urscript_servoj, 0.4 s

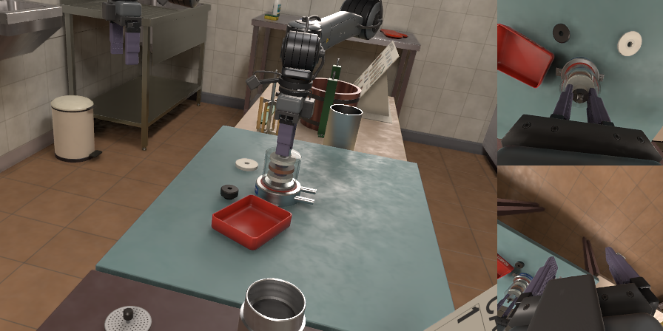R joints -8 7 -14 116 18 -107 27, 370 -212 240, 0 0 -100, -50 -87 0, 94. L joints -11 1 -10 99 29 -87 81, 355 220 121, 0 0 -100, -98 -18 0, 29. Torso joints 711. Camera 1213 515 492, -83 -36 -43, -45 89 12
servoj([-0.1339, 0.1308, -0.2387, 2.0202, 0.3100, -1.8714, 0.4789]) # right
rq_move(0) # right
servoj([-0.1968, 0.0117, -0.1758, 1.7281, 0.5115, -1.5256, 1.4183]) # left
rq_move(177) # left
set_torso([0.711])

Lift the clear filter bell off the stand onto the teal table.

servoj([-0.1909, 0.1099, -0.2537, 1.8783, 0.5522, -1.6799, 1.4753]) # left
rq_move(254) # left
